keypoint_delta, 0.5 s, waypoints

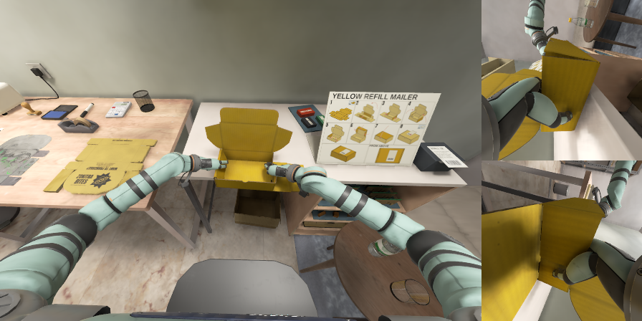R 129 534 418, -2 55 83, -100 -5 1, 0, tips 11 34 104, 16 43 105, 5 43 104. L -89 542 423, 26 77 58, -96 27 8, 16, tips 12 -28 103, 17 -57 105, 3 -57 105. Base. Head 1 47. Camera 573, 0 77 64, 100 0 0

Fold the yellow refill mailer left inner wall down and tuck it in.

R501504502500503499500503499t506526487i500479489m499492495 L525506497464496506437515508t504481492i500515494m500509497 B500500500
